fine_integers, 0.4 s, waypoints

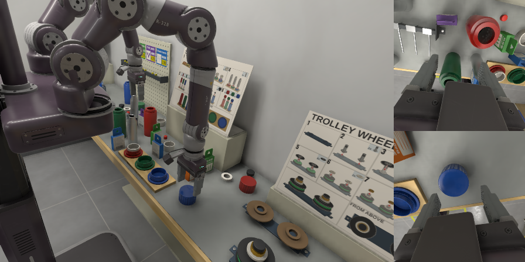R 317 -318 84, -1 0 -100, 0 -100 0, 76. L 419 245 218, 3 -1 -100, -1 -100 1, 75. Base. Camera -87 -737 598, 62 63 -46, 75 -66 10
31736,-31816,8374,-31385,76,100,7637,41901,24547,21839,31322,-111,484,7533,0,0,0

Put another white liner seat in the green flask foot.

31812,-31786,8368,-31377,76,122,7637,52236,26499,19675,31368,-1041,82,7533,9,10,-2
